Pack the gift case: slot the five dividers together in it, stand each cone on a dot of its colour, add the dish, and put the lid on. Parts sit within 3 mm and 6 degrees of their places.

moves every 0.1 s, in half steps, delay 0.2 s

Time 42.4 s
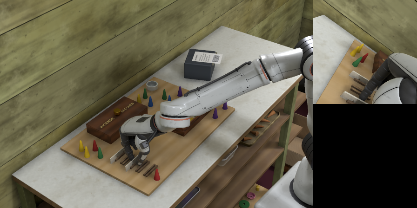C536 R476783568494600506426491567000t521551677i522582678m509562605r486557594l470555585e604684555

Rt500505500i501494500
Rt500503499i500497499
Rt501506497i501494497m500500497r500500497l500501498
Rm500499495r500500496l501501497
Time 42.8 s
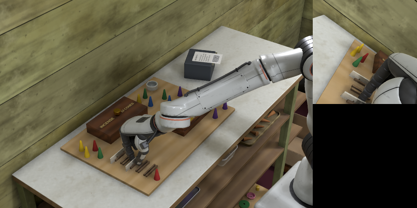C536 R476783568494600506426491567000t521554677i523577679m509562605r486557594l470555585e604684555

Rt500508498i501492498r500500496l501500496
R502500501t500508498i501492498m500500495r500500496l501501496
R503484502500498500500t501509498i502491497m500500496r500500496
R507470507500494500500t501510497i502490496m500500496r500501496l500501497
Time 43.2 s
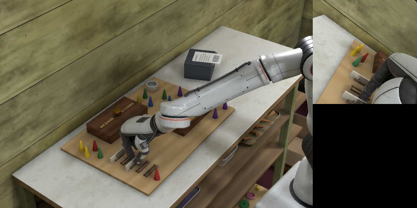C536 R476783568494600506426491567000t521556676i523575678m509562600r486557589l470556580e604684555

R515470521500484500500t501511497i502489496m500500496r500501497l500501497
R527480536500472500500t501512496i501488496m500501496r500501497l500501497
R534490544500466500500
R534492544499464502500t501513496i502486495m500501497r499501497l500501497
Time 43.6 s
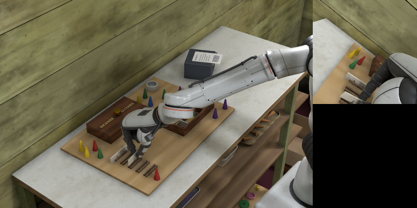C536 R480777573494600506419492557000t521556676i523575678m509562594r486558585l470558576e611682557

R531496540500468500500t502514496i503485495m500501497r499501497
R529496537500472500500
R527496533500474500500m500501498r500502498l500501498
R526496535500474500500
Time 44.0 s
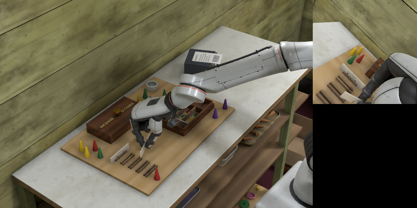C536 R486776582492600504407491535000t521556676i524575678m509564591r486559581l469559574e620681558

R525496532500474500500
R523498531500476500500
R523498531500476500500m500500499r499501499
R523498531500474500500
